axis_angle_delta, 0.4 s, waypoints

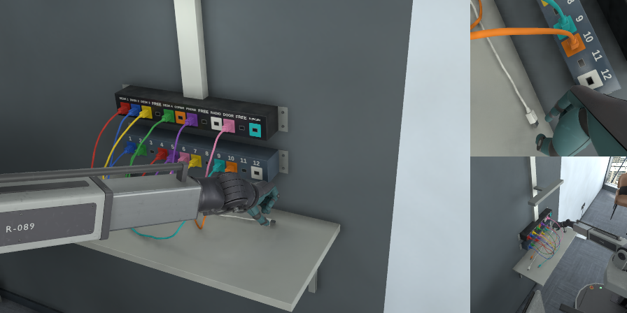R 784 -274 48, 34 -28 -90, 91 35 23, 9, tips 15 28 122, 15 68 123, 7 36 87, -9 32 78, -18 32 70. Base. Camera -254 -810 820, 76 45 -46, 49 -87 -5

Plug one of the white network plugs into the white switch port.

position: -0.3 1.8 -0.1; rotation: -0.99 0.01 -0.13 10.1; gripper: 0.9; thumb: 0.0 0.0 0.0; index: -0.1 0.0 0.0; middle: 0.0 0.0 0.0; ring: 0.0 -0.1 -0.1; little: 0.1 0.1 0.0
base: 0.0 0.0 0.0
